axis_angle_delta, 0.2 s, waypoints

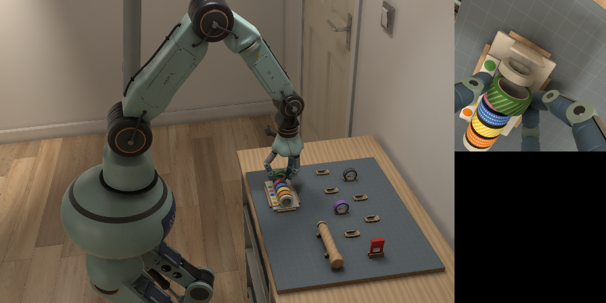R 392 145 76, 0 0 -100, 97 24 0, 27, tips 0 -50 147, 7 4 147, -6 4 147. Base. Camera 416 -1188 1041, -13 83 -55, 99 12 -6

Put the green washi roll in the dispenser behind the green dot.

position: -0.1 0.0 -1.0; rotation: 0.99 -0.12 -0.05 0.3; gripper: 1.3; thumb: 0.0 0.4 0.0; index: -0.3 -0.2 -0.2; middle: 0.3 -0.2 -0.2
base: 0.0 0.0 0.0
